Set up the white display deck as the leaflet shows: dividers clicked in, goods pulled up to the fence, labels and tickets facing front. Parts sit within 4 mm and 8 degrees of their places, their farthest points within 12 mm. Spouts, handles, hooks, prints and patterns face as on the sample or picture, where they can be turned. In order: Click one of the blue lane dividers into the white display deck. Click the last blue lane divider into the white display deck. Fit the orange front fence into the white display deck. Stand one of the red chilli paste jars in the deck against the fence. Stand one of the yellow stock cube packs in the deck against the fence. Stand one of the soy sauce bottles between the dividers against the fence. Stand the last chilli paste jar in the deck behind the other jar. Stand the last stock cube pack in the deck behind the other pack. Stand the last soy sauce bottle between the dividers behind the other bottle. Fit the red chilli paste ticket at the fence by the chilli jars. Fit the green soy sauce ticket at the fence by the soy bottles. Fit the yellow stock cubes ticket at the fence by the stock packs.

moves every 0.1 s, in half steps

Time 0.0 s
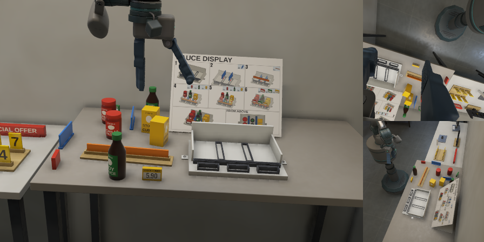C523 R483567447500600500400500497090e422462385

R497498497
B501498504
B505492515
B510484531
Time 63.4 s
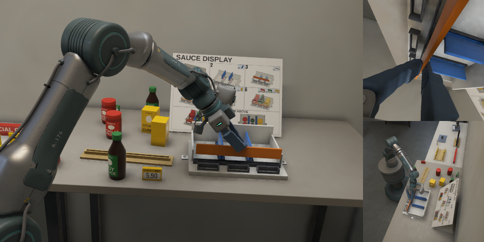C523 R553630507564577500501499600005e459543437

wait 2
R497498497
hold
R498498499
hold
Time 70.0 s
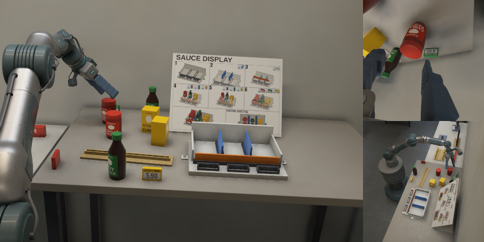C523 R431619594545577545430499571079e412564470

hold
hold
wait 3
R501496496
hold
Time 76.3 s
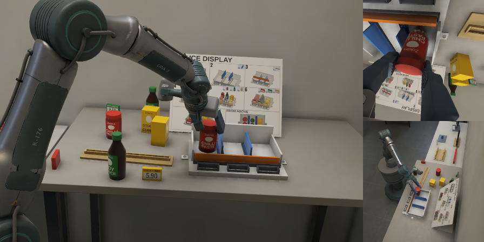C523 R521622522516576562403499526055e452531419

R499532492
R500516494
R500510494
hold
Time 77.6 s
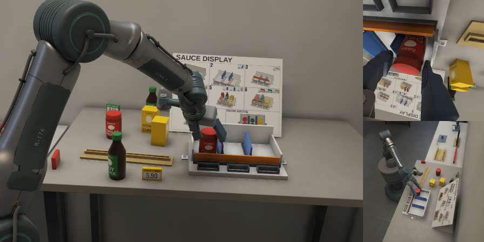C523 R520627521516576562403500526066e453532420

R500476497
R498454499
R488434505
R474432515
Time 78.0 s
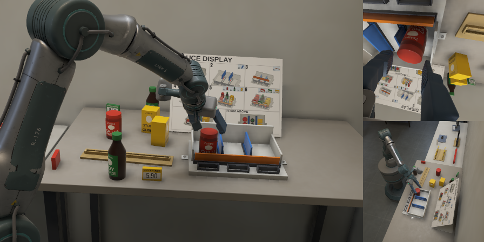C523 R519618522516576563403499526066e450530418

R448448534500498500500
R422472552500496500508
R408492564500496500500
R405496564500496500500
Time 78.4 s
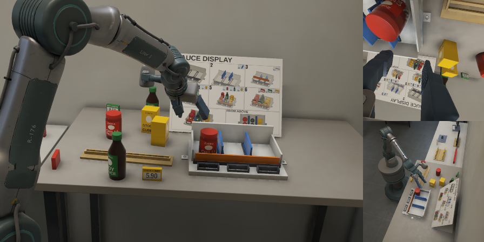C523 R504613533515577562403500524072e444529419

R407502561
R409504559502496501500
R414512556
R425516549
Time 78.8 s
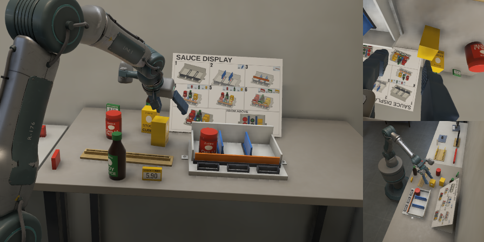C523 R488615544514577563403499522074e440530424

R445522535500498500500
R466524521
R486514507
R494504500502498501500
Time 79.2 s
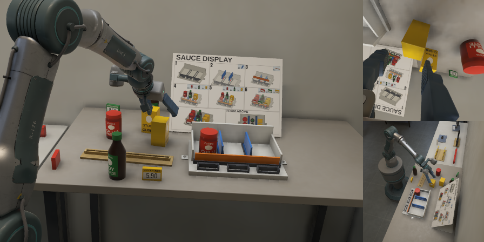C523 R480619550513577563402500522074e438531429

hold
hold
hold
R498514499500498500500
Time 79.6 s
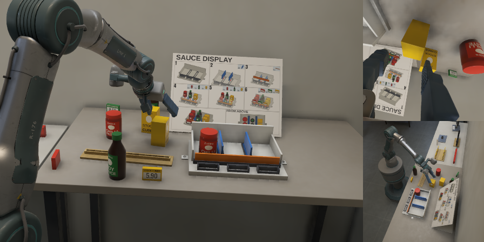C523 R480620550513577563402499521074e438531429

R500532500
R505546504500498500500
R507544504501498498489
R509532502
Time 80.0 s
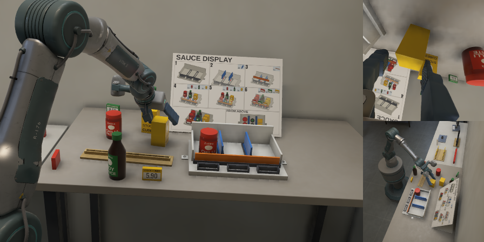C523 R481628551512577563402499519074e440533432

R508520499
R507506498
hold
hold
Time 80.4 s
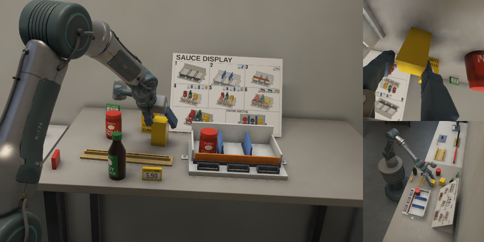C523 R482631551512576563402500519063e441534434

R500496497500500500484
hold
hold
hold
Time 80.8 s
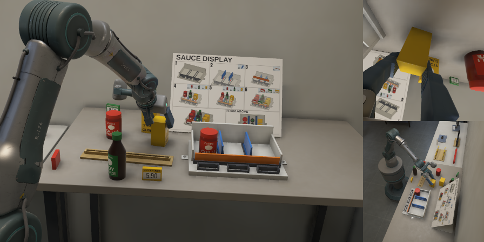C523 R482631551512577563402500519050e441534434

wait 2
R500476497
R503454497500502500500
R514424493500506500500
R525408489500512500500
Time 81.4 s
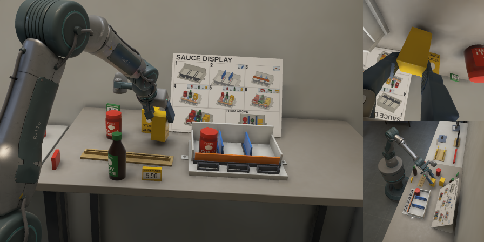C523 R483625551512577563402500520050e440533431

R545402483500520500500
R562406479500526500500
R579420477500532500500
R586432475501536498500
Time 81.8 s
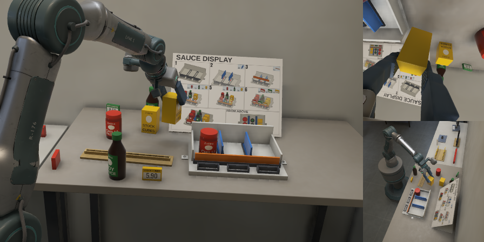C523 R495605547523577560407499537050e440530426

R591450472501540498500
R591460469501540498500
R594472469500540500500
R593478471501540498500
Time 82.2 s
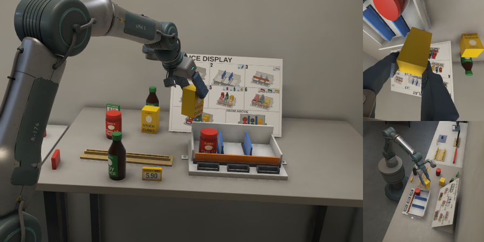C523 R513597542538577552420499560050e443531427

R593486471501540498500
R591490469500540497500
R592496468498540499500
R592500468500540500500
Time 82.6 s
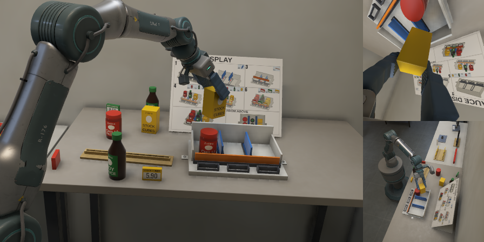C523 R532596537550577539440499580050e449535431

R592506468501540498500
R592508468500540497500
R591512469500540497500
R589518468500540500500
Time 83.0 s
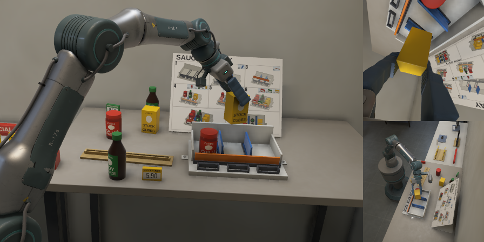C523 R548597532558577526461499592050e457542438

R589524468500540500500
R587528468500538497500
R580536470500536497500
R569540474501530498500
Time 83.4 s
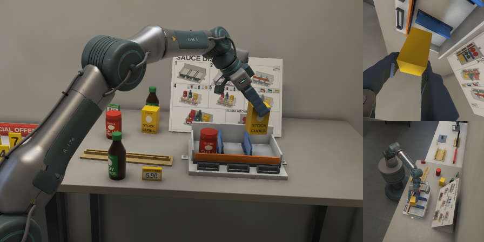C523 R568604525563577507490499599050e468554446

R549542481500522500500
R529536488498512499500
R509520492500506497500
R502504494
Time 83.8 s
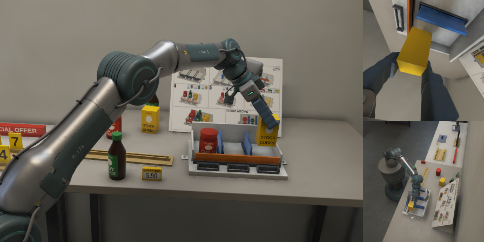C523 R575612523564577500500499600050e473561449

hold
hold
hold
hold
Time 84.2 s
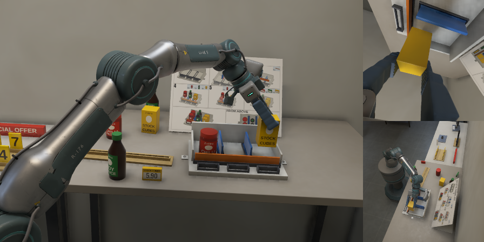C523 R576612523564577500501499600050e473561449

R498514499
R500534497499500502500
R500554494
R501556490
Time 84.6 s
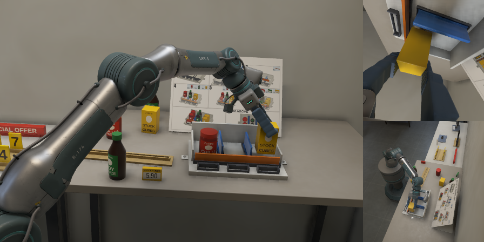C523 R576620523564577500501500600050e474562450

R498546490
R496532492
R498518493
R498510496
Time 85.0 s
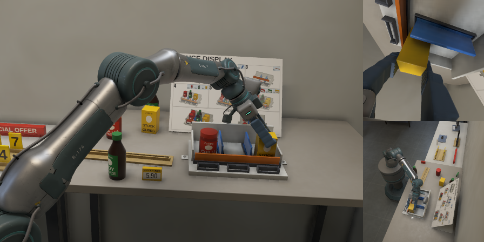C523 R576627522564577500501499600050e474562450

hold
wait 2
R500498497500500500511
R500496497
R500496500
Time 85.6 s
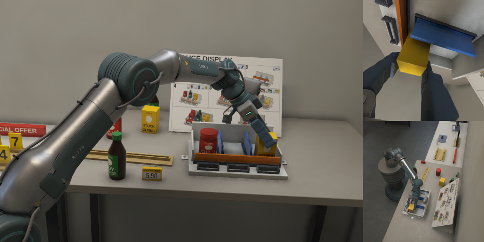C523 R576627522564577500501500600050e474562450

R499496504
hold
hold
hold
hold
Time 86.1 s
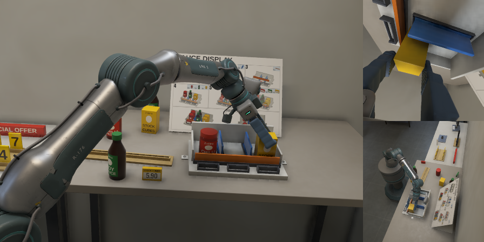C523 R576627523564577500501500600061e474563450

hold
R500476497
R497456497
R484434494502498501500
R463432488502496501500
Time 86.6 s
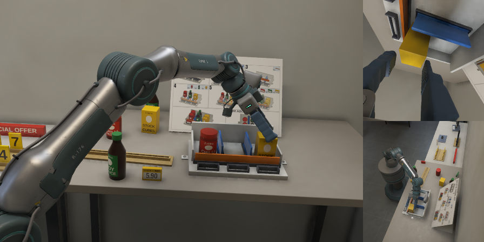C523 R575620523564577500501499600061e473561449

R433442480500492500500
R405462473500490500491
R391478471500488500500
R391482468500488500500
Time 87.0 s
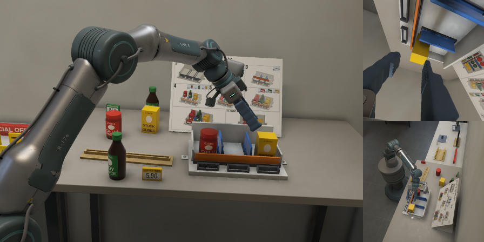C523 R558611518564577505494499600052e461545440

R389486470500488500500
R389486470499488502500
R388486469499488502500
R388486469500488503500
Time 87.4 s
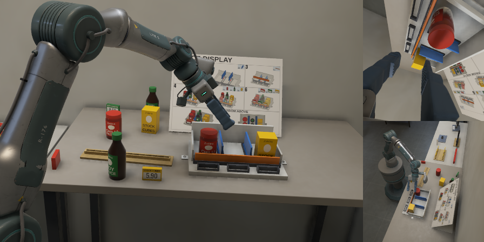C523 R536609513564576510485499599052e447533428

R388486469500488503500
R391486468499488502500
R389488470499488502500
R389488470499488502500
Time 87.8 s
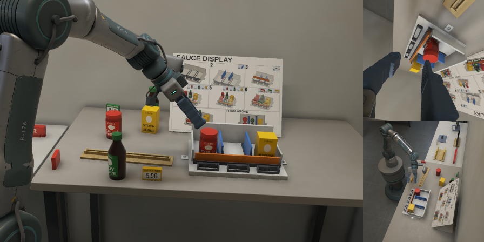C523 R514607507563576516477499597052e435526416

R389488470500488503500
R389490470500488503500
R388492472500488503500
R388492472499488502500
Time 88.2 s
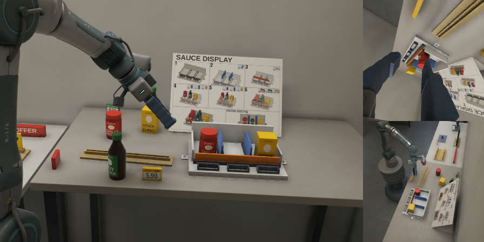C523 R492605501561577521468499595052e426522403

R388494472499488502500
R391496471500488500500
R398500472500488500500
R408504475499490502500
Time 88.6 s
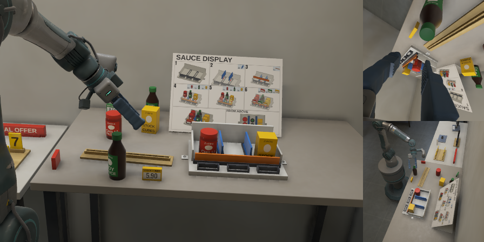C523 R470605495559576526460499592052e421521391

R429510482500492503500
R452514489
R475510495499498502500
hold
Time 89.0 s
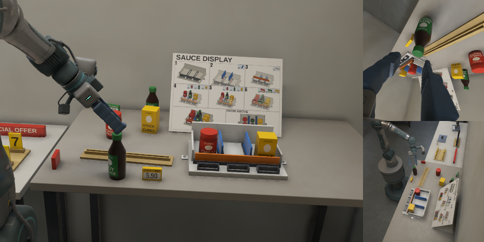C523 R459608492558576528457499590052e421521387

hold
hold
hold
R504512498
